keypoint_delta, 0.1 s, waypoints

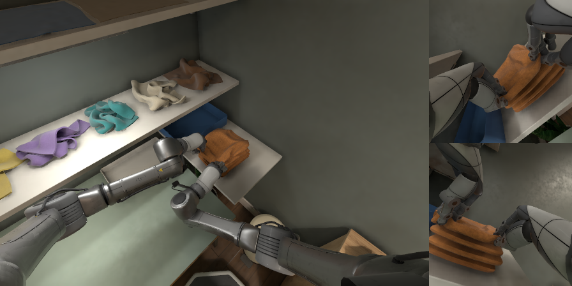R 21 688 447, 43 61 67, 52 -77 36, 0, tips 17 43 135, 27 59 137, 6 51 134, -11 51 131. L -65 685 541, 8 92 38, -76 30 -57, 3, tips 16 -36 135, 26 -55 136, 7 -56 137, -11 -52 132. Base. Camera 1633, 0 76 65, 100 0 0

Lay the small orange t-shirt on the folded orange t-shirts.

R498500498500500500500500500t500504497i497496498m500509502r500507500 L498502498503499503497501497t501492497i499498500m500497499r500492500 B500500500
